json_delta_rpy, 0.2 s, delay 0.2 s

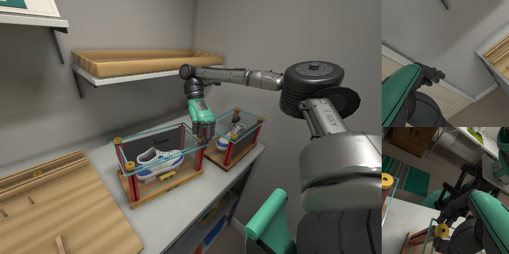R 423 -415 178, 0 0 -100, -96 26 -1, 22, tips 15 25 124, 24 60 126, 6 63 127, -10 40 66, -22 39 59. L 443 428 421, 0 1 -100, -100 0 0, 96, tips 15 12 123, 21 -106 124, 4 -106 125, -13 -107 122, -28 -104 102. Base. Head -42 26. Camera 126 -61 495, 61 -60 -52, -66 -75 9

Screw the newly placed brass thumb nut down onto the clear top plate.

{"right": {"position": {"x": 0.4, "y": 0.7, "z": -0.4}, "rotation": {"roll": 0.2, "pitch": -0.1, "yaw": -21.9}, "grip": 0.02, "thumb": {"thumb_x": 1.0, "thumb_y": 12.3, "thumb_z": -3.1}, "index": {"index_x": -0.9, "index_y": -2.6, "index_z": -2.4}, "middle": {"middle_x": 0.0, "middle_y": -7.0, "middle_z": -2.8}, "ring": {"ring_x": 0.0, "ring_y": 0.4, "ring_z": -2.2}, "little": {"little_x": 0.9, "little_y": -0.2, "little_z": -1.6}}, "base": {"forward": -0.2, "left": -0.1, "turn_left": 0.0}}
